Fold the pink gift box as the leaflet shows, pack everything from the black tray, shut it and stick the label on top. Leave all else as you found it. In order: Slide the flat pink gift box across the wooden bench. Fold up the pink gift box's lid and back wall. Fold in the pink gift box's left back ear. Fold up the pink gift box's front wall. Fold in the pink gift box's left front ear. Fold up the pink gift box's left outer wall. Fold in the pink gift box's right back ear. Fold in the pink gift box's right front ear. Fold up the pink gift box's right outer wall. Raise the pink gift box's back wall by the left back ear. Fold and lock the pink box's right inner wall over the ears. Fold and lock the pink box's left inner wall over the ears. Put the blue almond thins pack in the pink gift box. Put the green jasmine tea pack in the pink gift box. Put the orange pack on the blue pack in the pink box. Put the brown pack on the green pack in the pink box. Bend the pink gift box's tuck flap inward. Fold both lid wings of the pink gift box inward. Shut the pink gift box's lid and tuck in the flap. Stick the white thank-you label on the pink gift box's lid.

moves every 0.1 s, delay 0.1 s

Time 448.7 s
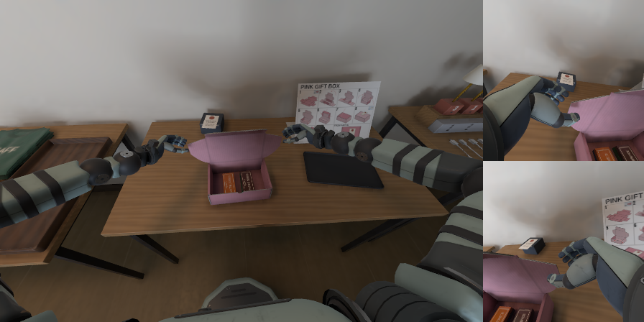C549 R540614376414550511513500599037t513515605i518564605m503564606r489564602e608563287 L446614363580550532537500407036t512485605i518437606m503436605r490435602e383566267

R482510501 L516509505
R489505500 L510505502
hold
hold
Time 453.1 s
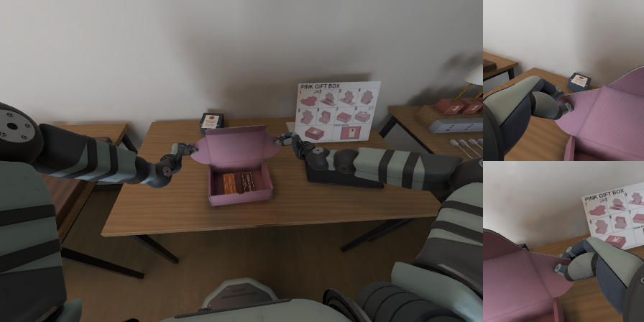C549 R533618374424550542548500587000t513533604i517543605m504544605r490546603e604563290 L453618363562550560569500428000t512466604i518457605m504455605r490453603e424534286

R497503488499518501500 L506502488499482500500e529507512
R496503487499518501500e481499518 L508502488499483499500t505469483r500508496e529513515
R494505487498515500500 L509503489499485499500e528517515
R492504487499512500500t504527487i499488494m500490495r502492497 L510502490500487500500t505473486i498518491m500508496r501507497e528516513
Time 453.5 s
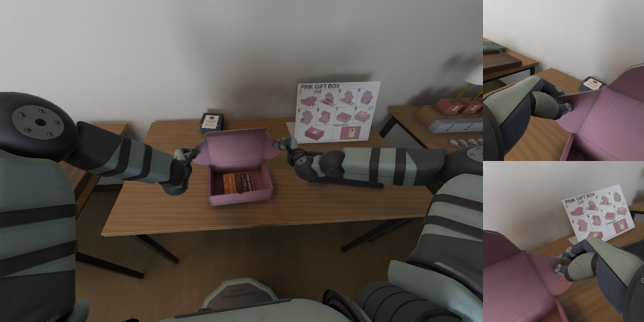C549 R532618370437549560570500572000t513533604i518542604m504544606r488547603e599561296 L455618359545550574585500447000t512466604i518458605m504455605r490453603e434536290

R491501489499507500500t501512496i499495498m500496498r501497499 L511500492500492500500t502488496i499508497m500503499r501503499
R489499492499503500500t500499500i501500500m499500500r500501500 L512498494500496499500t500501500i501500500m500499500r501499500
R488498492i502500500m500501500 L514498494i500500499
R486499489t500499500m500501500r499503500 L515499492t500501500m500499500r500497501
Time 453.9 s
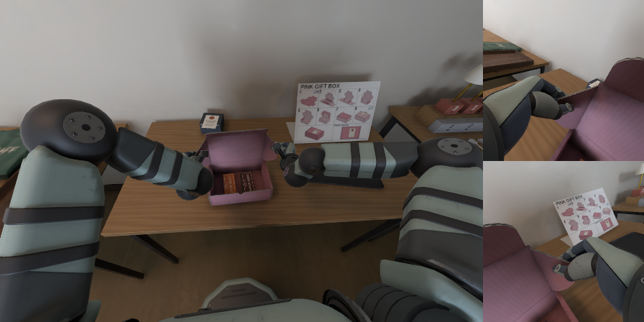C549 R530617365444549567577500564000t513532604i517544605m505544606r489545602e591562302 L458617356536550579591501458000t513467604i518455606m504454605r490454602e443539292

R486500489499498500500t500499500i500499499m500501500 L515500492500502500500t500501500i499501499m500499500
R486501490499495500500t500498500i500500499m500502500r500503500 L513500493500505500500t500502500i500500499m500497500r500497500
R486500491500492500500t500494500i500504499m500507500r500506500 L513499494500508500500t500506500i500496499m500494500r500494500
R487500492500489500500t499490499i500508498m500510499r501508500 L513499495500511500500t500510499i500492498m500491500r500492499
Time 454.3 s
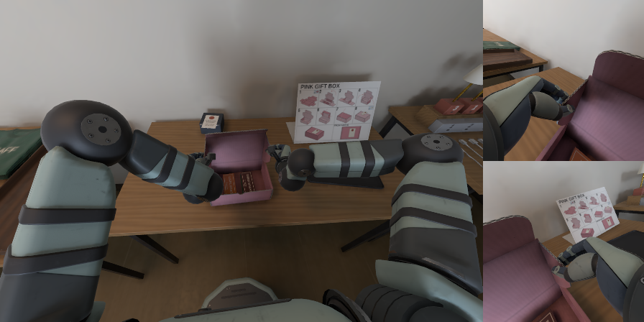C549 R525617362443550565575500566005t513530604i518548606m504547606r488549602e587563304 L464617353538550578590501456005t513469605i518451606m504453605r490450603e448540292

R489500493500486500500t499487499i500511498m499511499r501509500e528501482 L511500497500514500500t500513499i499490498m499489500r500492499
R491498494500484500500t500487500i499513498m499511500r501509500e530505479 L508500497500516500500t500513499i499488497m499489500r500491500
R493497495500482500500t500490500i499514498m499511500r500510500 L505499498500517500500t500510500i499488498m499489500r500490500e457492491
R494496497501482500500t500491501i499513499m500511500r500511500 L503499498499517500500t500509500i500487498m500489500r500489500e452495488
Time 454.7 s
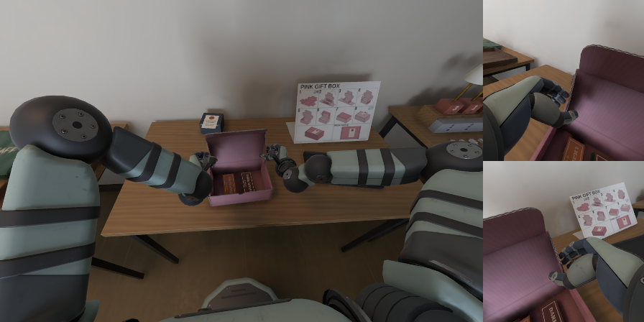C549 R520618359432550554562501578032t512517604i518563604m504559605r489559602e596563298 L469618352552550569580501440032t513482604i517436604m504440605r490441602e440537291

R496497499501486500500i500511499m500509499r500509500 L500498498500513500500t500507501i500490500m500492500r500492500
R497498499501493500500i500504501m500506500 L500498498501507500500m500496500e484499495
Ri500499502m500503500 Li501501501m500499500
Ri501495502 Li501505502
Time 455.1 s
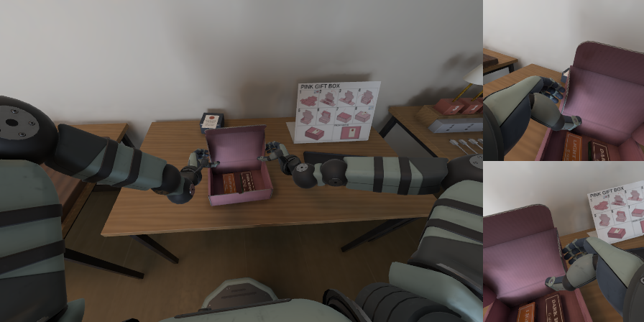C549 R519617358423550540547500589055t512508605i517578603m503573605r489570602e603564292 L471617351563550559568501427054t512492604i517422603m503429605r490430602e427535287

Ri501494502m500499500 Li501507502
Ri501493501m500498500 Li501508502
Ri501493501 Li501509501
Ri501493500m500498500 Li501508501
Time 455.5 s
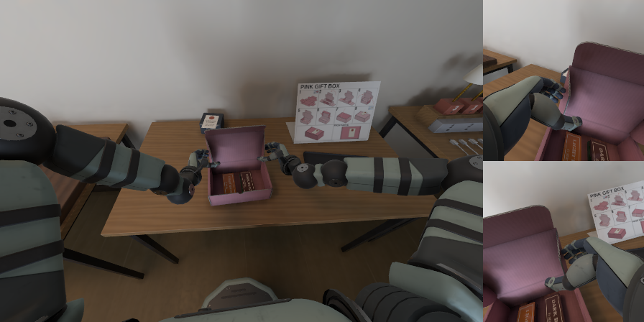C549 R519617358423550540547500588054t512508605i517575605m503572605r489571602e603564292 L470617351563550559568501426053t512493605i517425605m503429605r490429602e426535287

Ri501493500 Li501508501
Li501507500
Ri501494500
hold
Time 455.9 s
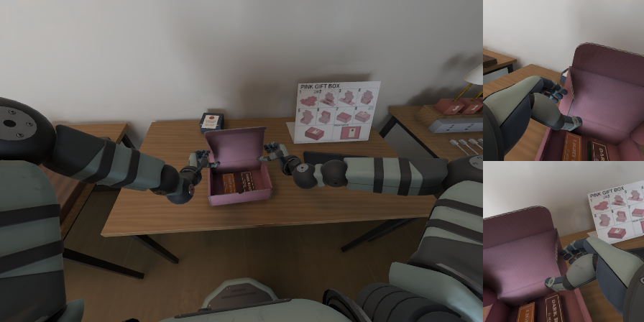C549 R519618358423550540547500588051t512508605i517571605m503571605r489571602e603564292 L470617351563550559568501426051t512493605i518430606m503429605r490429602e426535287

hold
Li501502500
hold
R500499499500499500500m500498500r500498500 L499500499t500499500i500502500m500502500r500502500
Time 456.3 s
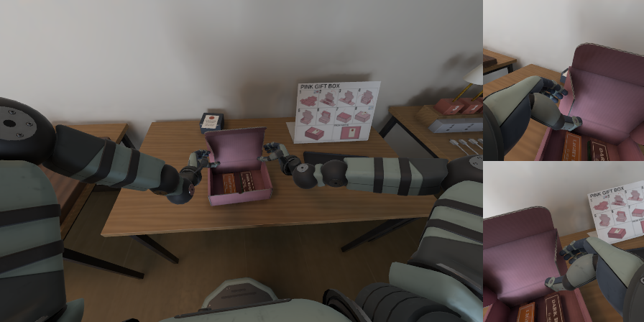C549 R519618358423550540547500588050t512508605i518570605m503571605r489571602e603564292 L470617351564550559568501426050t512493605i518432606m503429605r490429602e426535287

R509499500500497500500t500499500i500499500m500499500 L490500498500503500500i500501500m500501500
R521499502500495500500t501508500i500495500m500498500 L478500497499505500500t501492500i499505500m500502500e477498490
R534499504501492500500t501519497i499489499m500495499 L464499496499508500500t501483498i499509499m500505500e453506483
R541498506501490500500i499490499r500495500 L456499495500510500500t501481497i500511498m500506499r500506500e444513479
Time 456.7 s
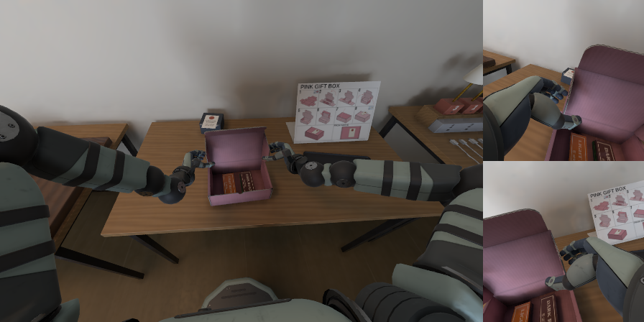C549 R525617359421550536542501591044t513512605i518567605m503569605r489569602e606566288 L465618351566551555564500423043t513488605i517435606m503431605r490431602e422535285

R540498509500488500500t500495500i500503500m500501500r500499500 L456498498501513500500t499505500i500495500m501500500r499500500e451513478
R533498511500486500500 L463497502501515500500m500498500r500499500
R523498515500484500500m500502501r500502500 L474497509501516499500
R512497518501482501500 L485497514501517499500
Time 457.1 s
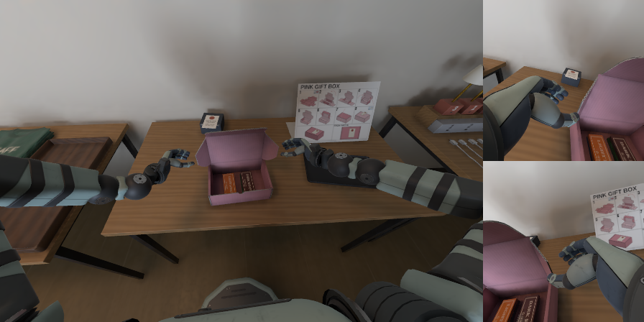C549 R540617363416549521525500597041t513513604i517566605m503568605r489568602e615569277 L449617351576550542549500413041t512487604i517433605m504433605r490432602e403539277

R503497519500481501500i500501500 L491498518501518499500
R499497519500482501500 L494497519501519498500
R497496517500483502500 L496496517501517498500
R497496514500485502500 L497496514500515499500
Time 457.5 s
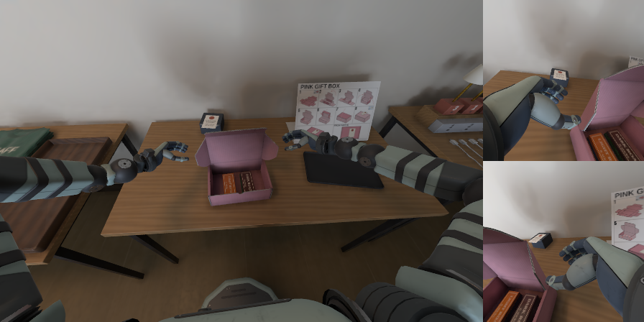C549 R542616371412548499499500600044t513511604i518568605m503568605r489568602e611568284 L446616357585548521524500403045t512490604i517432605m503432605r490432602e399545277

R498497508500490501500 L499497508500510499500
L500498502
hold
hold
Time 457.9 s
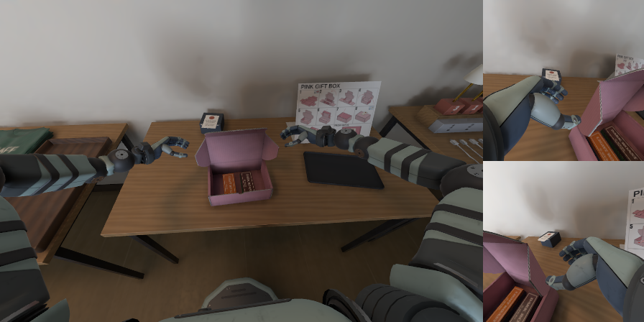C549 R541615373412546488487500599045t513511604i518568605m503568605r489568602e606568290 L445615360588547511513500401045t512490604i517432605m503432605r490432602e399550279

hold
hold
L499500500
R499500499 L499500500
